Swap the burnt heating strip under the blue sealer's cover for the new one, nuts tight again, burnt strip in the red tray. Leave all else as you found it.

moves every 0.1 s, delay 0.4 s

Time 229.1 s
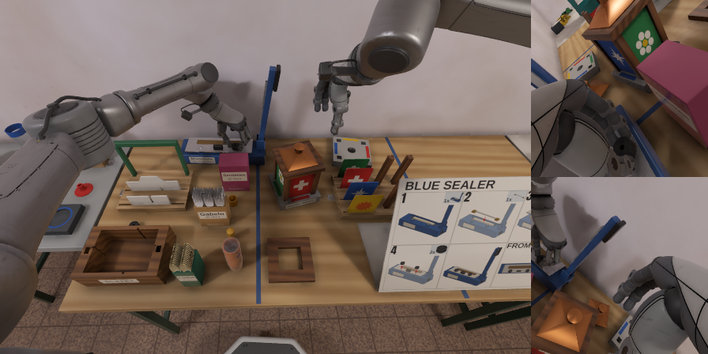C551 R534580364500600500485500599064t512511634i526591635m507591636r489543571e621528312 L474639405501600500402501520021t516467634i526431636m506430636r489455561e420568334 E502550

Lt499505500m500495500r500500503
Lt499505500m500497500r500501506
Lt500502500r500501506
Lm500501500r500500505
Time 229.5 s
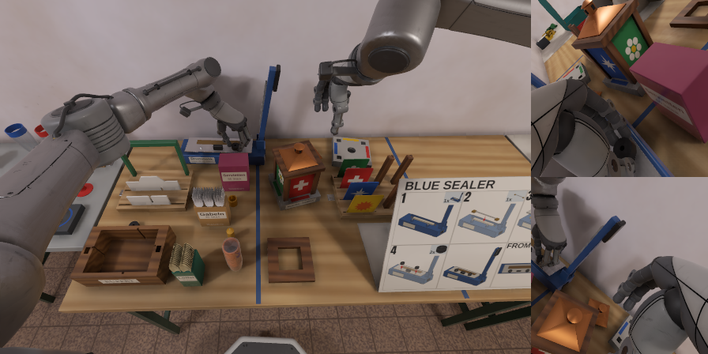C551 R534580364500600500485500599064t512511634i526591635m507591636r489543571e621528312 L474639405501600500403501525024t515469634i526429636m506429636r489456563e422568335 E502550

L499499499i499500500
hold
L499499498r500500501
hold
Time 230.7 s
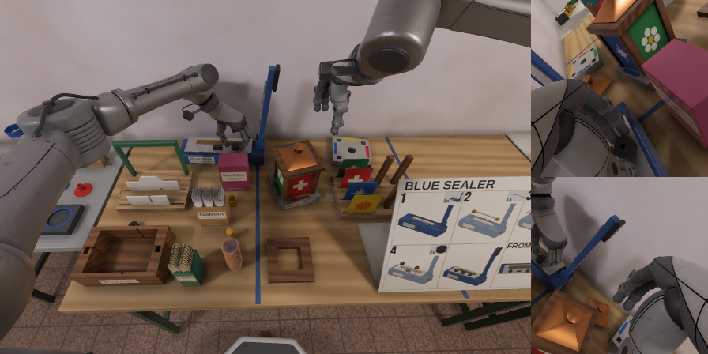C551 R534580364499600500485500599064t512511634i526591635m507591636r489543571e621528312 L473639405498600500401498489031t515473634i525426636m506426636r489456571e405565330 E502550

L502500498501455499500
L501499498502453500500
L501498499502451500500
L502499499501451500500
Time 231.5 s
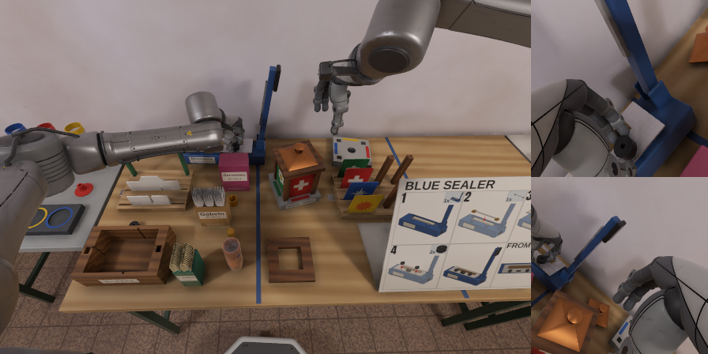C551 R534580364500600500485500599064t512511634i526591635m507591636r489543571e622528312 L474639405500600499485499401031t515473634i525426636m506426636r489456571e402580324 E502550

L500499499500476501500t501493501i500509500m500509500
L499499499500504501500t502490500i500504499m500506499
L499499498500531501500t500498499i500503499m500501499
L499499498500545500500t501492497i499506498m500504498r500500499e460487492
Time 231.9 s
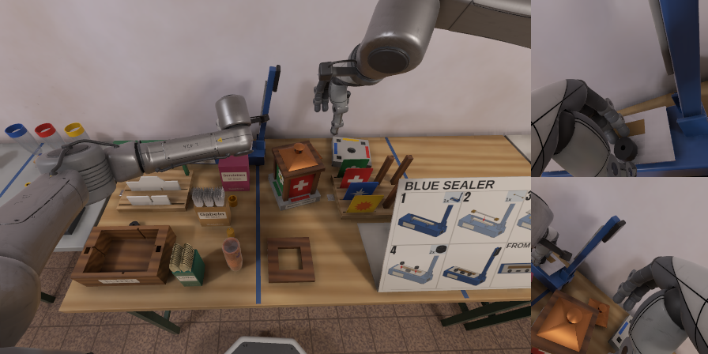C551 R534580364500600500485500599064t512511634i526591635m507591636r489543571e621528312 L474639405501600500557499418028t515472634i525428636m506428636r489456571e417587327 E502550

L498499498500549500500t501485495i498511497m500508496r500500497
L499499498500549499500t502480493i498513496m500511495
L499499498500549499500t501481494m500510496r500500497e471478495
L499498498500549499500t501482494r500500497
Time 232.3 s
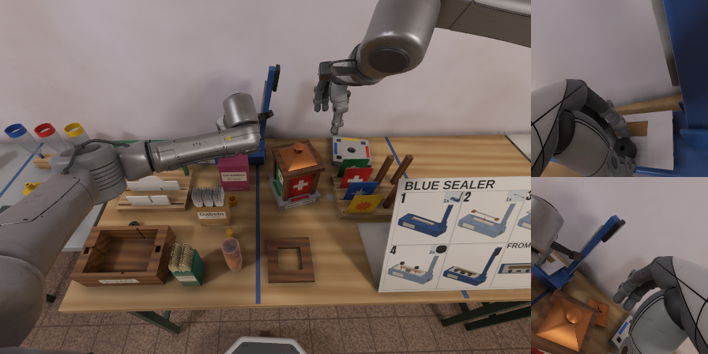C551 R534580364500600500485500599064t512511634i526591635m507591636r489543571e621528312 L474639405500600499537500407021t515468635i526430636m506431636r489456571e409584326 E502550

L499498498500549499500t501482494r500500497
L499499498500545499500t501482494r500500497
L499499499500541499500t501482494r500499497
L498498499500539499500t501482494r500499497
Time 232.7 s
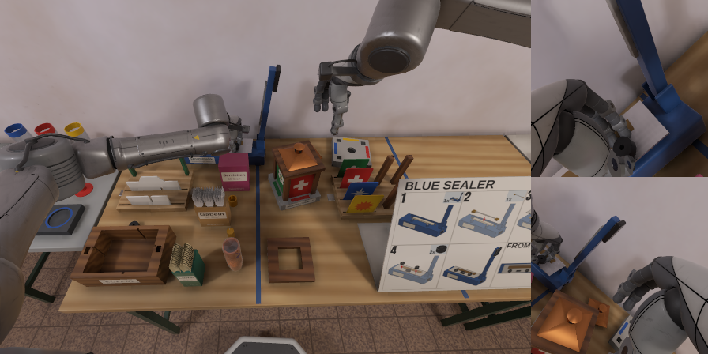C551 R534580364500600500485500599064t512511634i526591635m507591636r489543571e621528312 L474640405499600499467499406018t516466634i526431636m507432635r489456568e397575323 E502550

L499498499500538500500t501482494r500499497
L499498499499541500500t501483494
L499498499499545500500t501483495r500499498
L500498498499541499500t500492498i499506498m500505498r500499500
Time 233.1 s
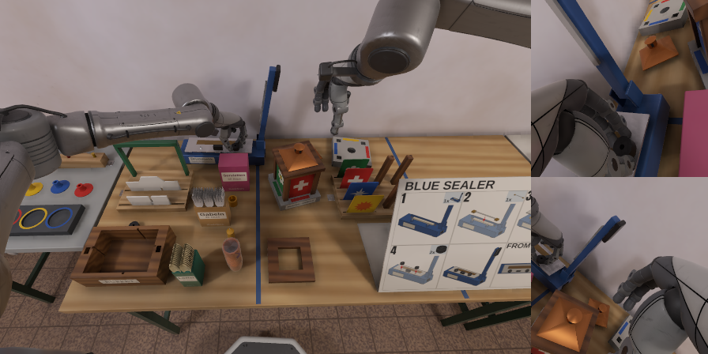C551 R534580364500600500485500599064t512511634i526591635m507591636r489543571e621528312 L473640405499600500417499445018t516466634i526431636m507432635r489456564e398564328 E502550

L500498497499530499500t500501500i500501500m500501500r500500501
L499498498500505501500i500499500m500499500
L498498498500476502500r500501501e473496493
L498498498500459501500t500500499i500499500m500499500
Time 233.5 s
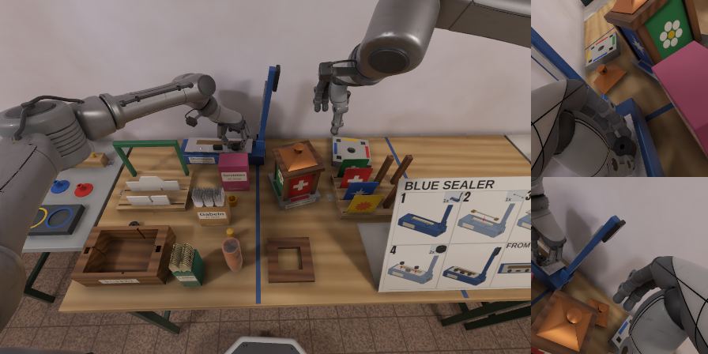C551 R534580364500600500485500599064t512511634i526591635m507591636r489543571e621528312 L473640405500600500400500502018t516466634i526431636m507432635r489454561e414568333 E502550

L498499497501456499500t500501500i500499500m500499500
L499500498501458499500t499504500i499496499m500496499
L500500498500461499500e480497491
L502499497500461499500t500502500m500498499e485520487
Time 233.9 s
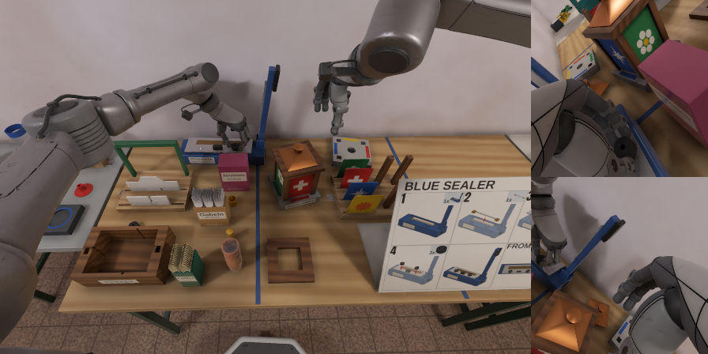C551 R534580364499600500485500599064t512511634i526591635m507591636r489543571e621528312 L473639405498600500400498496022t516468634i527429636m507430636r489455562e407565331 E502550

L503500496501458499500m500500501e492539485
L501499498502454499500t500501500r500501504e502542488
L501498499502452499500i500501500r500501506
L502499499502451500500r500501506
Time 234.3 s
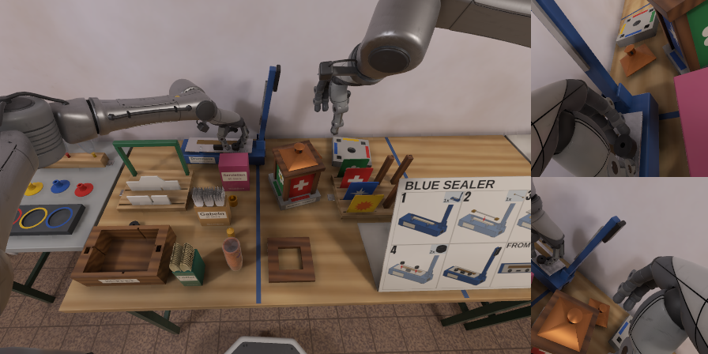C551 R534580364500600500485500599064t512511634i526591635m507591636r489543571e621528312 L473639405499600498420498440030t515471634i526425635m507426635r489455562e397565326 E502550

L502499499501451500500m500500499r500500505
L502499500501451500500r500500503e539519509
L501499500501451501500t500501501
L501499499501455501500t500499500i500501500m500503500r500500501
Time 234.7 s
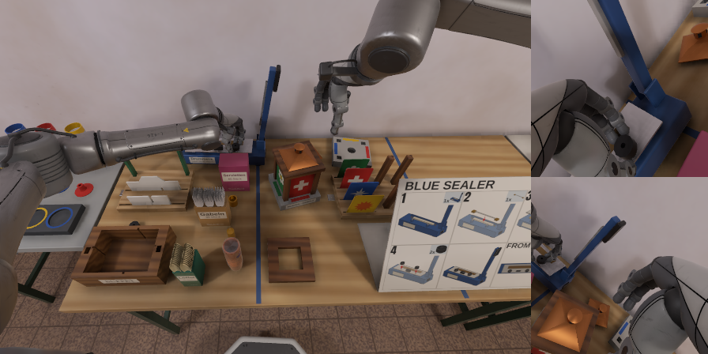C551 R534580364500600500485500599064t512511634i526591635m507591636r489543571e622528312 L473639405500600499475499403030t515472634i526425635m507426636r489456567e400581323 E502550

L501499498500466501500t501496500i500505500m500506500
L501499498500486501500t501492500i500508500m500509500
L500499499500516501500t502490500i500510500e487493500
L499499499500538501500t499500500i499500500m500500499
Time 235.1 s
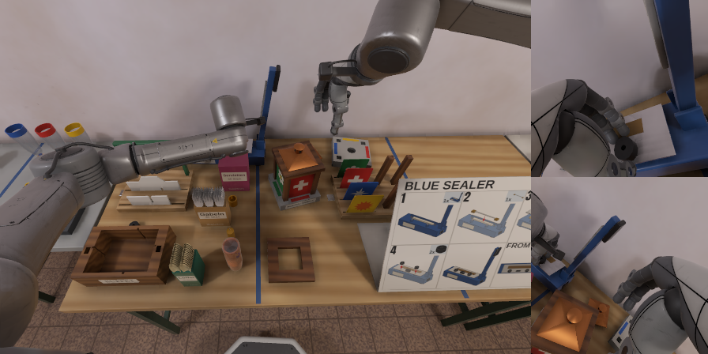C551 R534580364500600500485500599064t512511634i526591635m507591636r489543571e621528312 L473640405501600500544499410031t515473634i526426635m507426635r489456571e416588326 E502550

L499499498500547500500t500492497i499502498m500503498r500500498
L499499498500549499500t501484494i498507497m500507496r500500497e460483492
L500499499500549499500t501482494i498510497m500509497r500500497
L500498499500549499500t501482494i498512497m500510496r500500497
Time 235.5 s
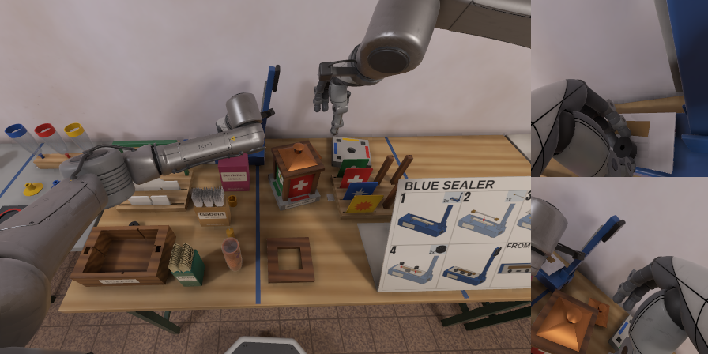C551 R534580364500600500485500599064t512511634i526591635m507591636r489543571e621528312 L473639405499600499538500408021t515468635i526431636m507432636r489456571e413587326 E502550

L500498499500549498500t501483495r500500497e482470502
L500498498500547498500t501483495r500500497
L500498498500543499500t501482495r500500497
L499498499500540499500t501483495r500499497
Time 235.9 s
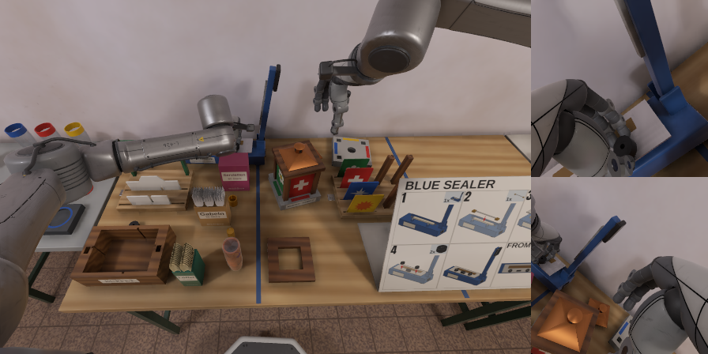C551 R534579364500600500485500599064t512511634i526591635m507591636r489543571e622528312 L474640405498600499477499403019t516466633i525430635m507433635r489456568e399578323 E502550

L499498499499539499500t501483494r500499497
L500498499499540500500t501483494r500499497
L500498498500544500500t501483494r500499498
L500498498500545499500t500488497i499508498m500507498
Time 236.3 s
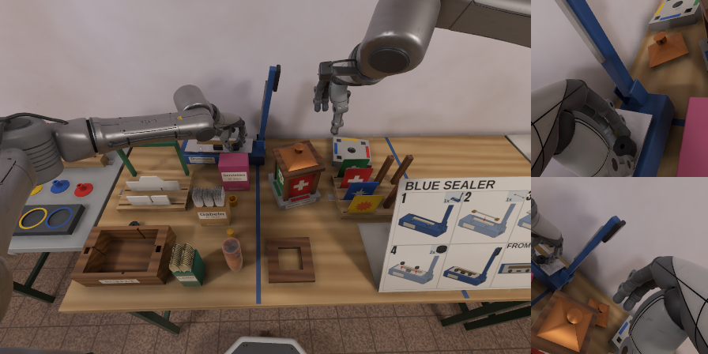C551 R534580364500600500485500599064t512511634i526591635m507591636r489543571e621528312 L473640405499600500422499438018t516466634i526430635m507433635r489456564e397565326 E502550

L500498497499536499500t500497499i500502499m500502499r500500501
L500498497499524500500t500501500i500499500m500500499
L500498496499512501500m500499500r500501501
Li500499500
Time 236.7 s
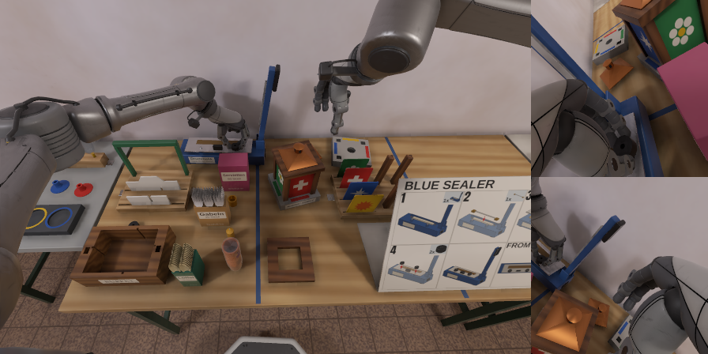C551 R534580364500600500485500599064t512511634i526591635m507591636r489543571e621528312 L473640405500600501400500494018t516465633i526429636m507432635r489455561e411568332 E502550

Lt500500499i500499500m500499500
Lt500503500i500496500m500497500
L500499498i500497500m500497499
L500499499501495500500i500499500
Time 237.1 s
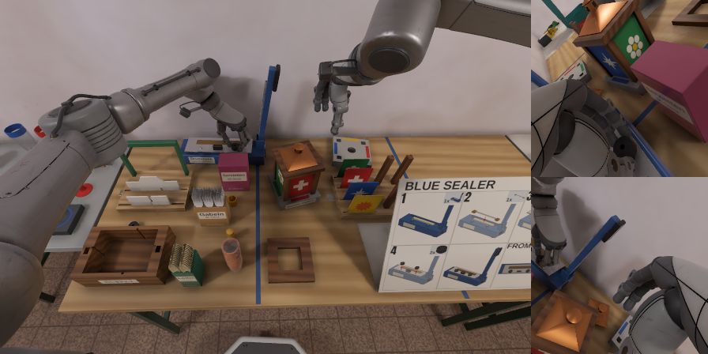C551 R534580364500600500485500599064t512511634i526591635m507591636r489543571e621528312 L473639405500600500403500525023t516468634i526428636m506430635r489455562e421568335 E502550

L499499500501478501500r500500501
L498499499500461501500t500502500r500501504e453497486
L498499497501455500500m500499501r500501506
L499498497501455499500r500501506
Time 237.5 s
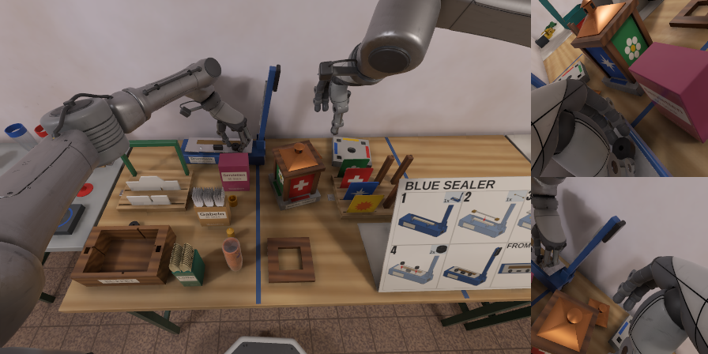C551 R534580364500600500485500599064t512511634i526591635m507591636r489543571e621528312 L473639405500600500403500524028t515470634i526425636m506427635r489456562e420568335 E502550

L501498497501458498500r500500505
L503499497501460498500e482506489
L503500497501458499500i499501500e490527487
L502499498501454499500
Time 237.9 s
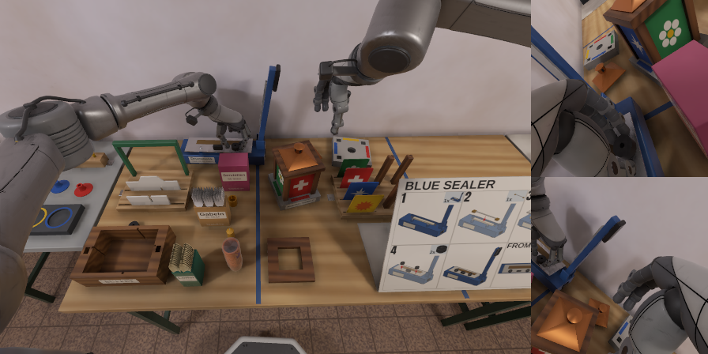C551 R534579364500600500485500599064t512511634i526591635m507591636r489543571e622528312 L473640405498600499404498470030t515472634i526426636m506426635r489457567e402564329 E502550

L501498499502452499500t500501501
L501499499502451500500
L502499499501451500500
L502499500501451501500e537521508
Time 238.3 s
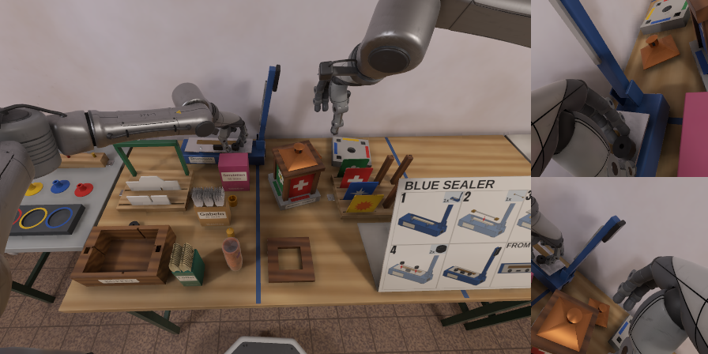C551 R534580364500600500485500599064t512511634i526591635m507591636r489543571e621528312 L473640405499600498439498420030t515472634i526426636m506426635r489457571e396572324 E502550

L501499500501451501500
L501498499501453501500t501497500i500502500m500502500e547513511
L501499498500462501500t501493500i500506500m500505500
L501498498500478501500t502491500i500509500m500509500
